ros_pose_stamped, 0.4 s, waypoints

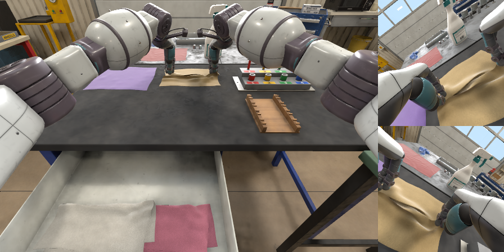R 1072 -115 901, 1 1 -100, 100 -1 1, 0, tips 17 62 148, 31 54 151, 6 76 154. L 1076 90 901, 0 0 -100, -100 1 0, 0, tips 21 -50 152, 31 -64 155, 6 -62 154. Base. Head 0 40. Camera 264 0 1235, 77 0 -64, 0 -100 0
right_pose: {position: {x: 1.0719, y: -0.1150, z: 0.9006}, orientation: {x: -0.711, y: -0.704, z: -0.005, w: 0.001}}
right_gripper: {position: 0.0000}
right_thumb: {thumb_x: 0.0167, thumb_y: 0.0617, thumb_z: 0.1483}
right_index: {index_x: 0.0311, index_y: 0.0537, index_z: 0.1510}
right_middle: {middle_x: 0.0055, middle_y: 0.0761, middle_z: 0.1536}
left_pose: {position: {x: 1.0762, y: 0.0898, z: 0.9011}, orientation: {x: -0.704, y: 0.710, z: -0.001, w: 0.000}}
left_gripper: {position: 0.0000}
left_thumb: {thumb_x: 0.0208, thumb_y: -0.0497, thumb_z: 0.1524}
left_index: {index_x: 0.0309, index_y: -0.0644, index_z: 0.1550}
left_middle: {middle_x: 0.0056, middle_y: -0.0625, middle_z: 0.1536}
base: {forward: 0.0000, left: 0.0000, turn_left: 0.000}
head: {pan: 0.000, tilt: 0.699}

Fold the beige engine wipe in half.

right_pose: {position: {x: 1.0719, y: -0.1151, z: 0.9007}, orientation: {x: -0.711, y: -0.703, z: -0.005, w: 0.001}}
right_gripper: {position: 0.0358}
right_thumb: {thumb_x: 0.0201, thumb_y: 0.0310, thumb_z: 0.1530}
right_index: {index_x: 0.0301, index_y: 0.0884, index_z: 0.1551}
right_middle: {middle_x: 0.0057, middle_y: 0.0903, middle_z: 0.1546}
left_pose: {position: {x: 1.0761, y: 0.0898, z: 0.9086}, orientation: {x: -0.704, y: 0.710, z: -0.001, w: 0.000}}
left_gripper: {position: 0.0396}
left_thumb: {thumb_x: 0.0207, thumb_y: -0.0254, thumb_z: 0.1526}
left_index: {index_x: 0.0300, index_y: -0.0898, index_z: 0.1550}
left_middle: {middle_x: 0.0056, middle_y: -0.0890, middle_z: 0.1542}
base: {forward: 0.0002, left: 0.0000, turn_left: 0.000}
head: {pan: -0.002, tilt: 0.699}
